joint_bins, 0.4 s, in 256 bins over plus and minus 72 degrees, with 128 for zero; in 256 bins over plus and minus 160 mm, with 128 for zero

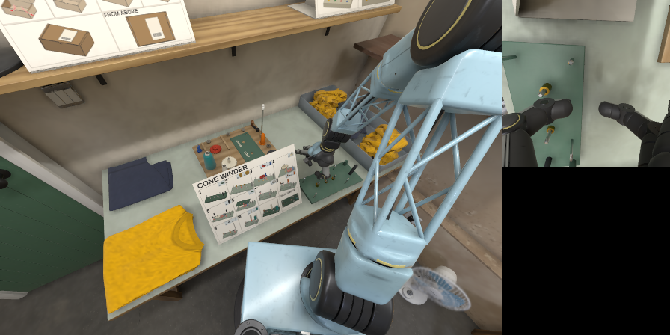R joints 13 27 8 128 -1 21 -36, 578 -47 846, 8 5 -100, 87 49 9, 36, tips 0 -32 158, 30 124 158, 0 28 160, -30 124 158. Torso joints 454. Base. Camera 14 210 1596, 59 5 -81, 9 -100 0

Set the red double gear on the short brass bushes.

112 136 127 118 126 130 138 59 128 128 128 128 128 128 128 128 128 128 128 128 128 128 128 128
